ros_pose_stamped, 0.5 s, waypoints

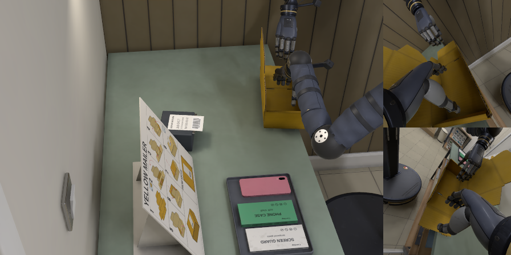R 435 -317 894, 0 0 -100, -7 100 0, 60, tips 15 9 124, 21 84 126, 4 84 126, -13 84 122, -28 87 109. L 411 -66 893, 0 1 -100, -28 96 1, 96, tips 15 12 123, 21 -105 124, 4 -107 125, -12 -107 122, -28 -105 102. Base. Camera 419 1451 2017, 17 -74 -65, -98 -21 -1
right_pose: {position: {x: 0.4352, y: -0.3174, z: 0.8939}, orientation: {x: -0.037, y: 0.999, z: 0.001, w: 0.001}}
right_gripper: {position: 0.0599}
right_thumb: {thumb_x: 0.0151, thumb_y: 0.0094, thumb_z: 0.1245}
right_index: {index_x: 0.0211, index_y: 0.0844, index_z: 0.1259}
right_middle: {middle_x: 0.0037, middle_y: 0.0841, middle_z: 0.1255}
right_ring: {ring_x: -0.0128, ring_y: 0.0844, ring_z: 0.1217}
right_little: {little_x: -0.0276, little_y: 0.0868, little_z: 0.1094}
left_pose: {position: {x: 0.4114, y: -0.0656, z: 0.8926}, orientation: {x: -0.142, y: 0.990, z: 0.003, w: 0.003}}
left_gripper: {position: 0.0960}
left_thumb: {thumb_x: 0.0151, thumb_y: 0.0120, thumb_z: 0.1229}
left_index: {index_x: 0.0208, index_y: -0.1054, index_z: 0.1239}
left_middle: {middle_x: 0.0045, middle_y: -0.1068, middle_z: 0.1250}
left_ring: {ring_x: -0.0125, ring_y: -0.1072, ring_z: 0.1218}
left_little: {little_x: -0.0283, little_y: -0.1050, little_z: 0.1019}
base: {forward: 0.0000, left: 0.0000, turn_left: 0.000}

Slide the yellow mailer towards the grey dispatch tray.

right_pose: {position: {x: 0.4352, y: -0.3163, z: 0.8941}, orientation: {x: -0.037, y: 0.999, z: 0.000, w: 0.001}}
right_thumb: {thumb_x: 0.0152, thumb_y: 0.0092, thumb_z: 0.1244}
right_index: {index_x: 0.0211, index_y: 0.0846, index_z: 0.1259}
right_middle: {middle_x: 0.0037, middle_y: 0.0842, middle_z: 0.1255}
right_ring: {ring_x: -0.0128, ring_y: 0.0846, ring_z: 0.1217}
right_little: {little_x: -0.0274, little_y: 0.0873, little_z: 0.1091}
left_pose: {position: {x: 0.4169, y: -0.0718, z: 0.8628}, orientation: {x: -0.113, y: 0.994, z: -0.007, w: -0.001}}
left_gripper: {position: 0.0956}
left_thumb: {thumb_x: 0.0152, thumb_y: 0.0120, thumb_z: 0.1229}
left_middle: {middle_x: 0.0045, middle_y: -0.1067, middle_z: 0.1251}
left_ring: {ring_x: -0.0125, ring_y: -0.1070, ring_z: 0.1219}
left_little: {little_x: -0.0283, little_y: -0.1050, little_z: 0.1020}
base: {forward: 0.0003, left: 0.0000, turn_left: 0.000}
